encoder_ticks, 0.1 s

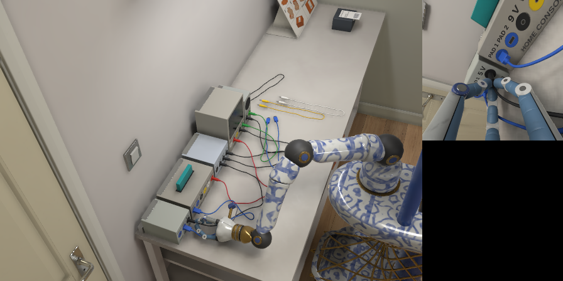R joints -34 72 29 82 44 -78 140, 624 418 867, 98 1 -18, -18 0 -98, 5, tips 0 -10 146, 9 6 146, -10 6 146. Torso joints 513. Base. Camera 68 1230 2287, 35 -61 -71, -90 -43 -8
1666,2864,2379,2979,2547,1166,3646,5,0,-10,146,9,6,146,-10,6,146,513,0,0,2048

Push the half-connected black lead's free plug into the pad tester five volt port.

1667,2868,2378,2966,2545,1175,3640,0,0,1,141,-5,-3,138,3,-2,138,513,0,0,2048
